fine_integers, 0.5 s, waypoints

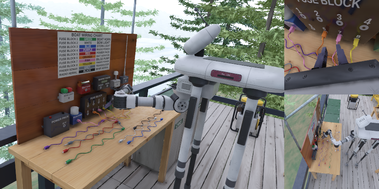R 830 -41 106, 62 34 -71, 48 -88 0, 26. Base. Camera -141 1242 732, 44 -85 -30, -87 -49 11
83005,-4055,10575,-26518,-6756,-10992,2581,0,0,0

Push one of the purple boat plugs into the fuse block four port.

83040,15273,9085,-24417,-10444,-10079,2581,-5,2,-1
